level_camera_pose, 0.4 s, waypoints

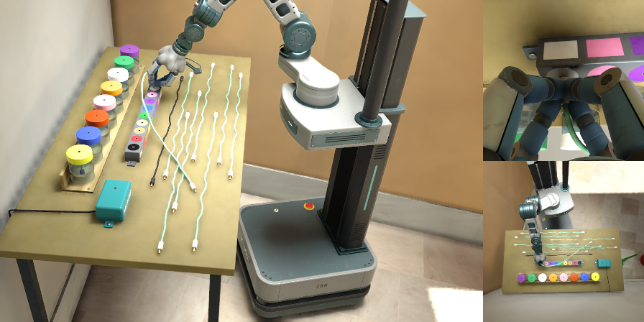R -247 981 1717, -53 85 6, -69 -38 -62, 7, tips 0 -9 154, 8 0 154, 0 17 158, -15 0 157. Base. Camera 1049, 4 61 79, 100 -6 0
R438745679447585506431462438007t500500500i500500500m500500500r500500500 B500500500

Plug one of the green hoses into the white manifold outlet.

R439748680451587507430465438000t500522485i467500473m500457467r540500468
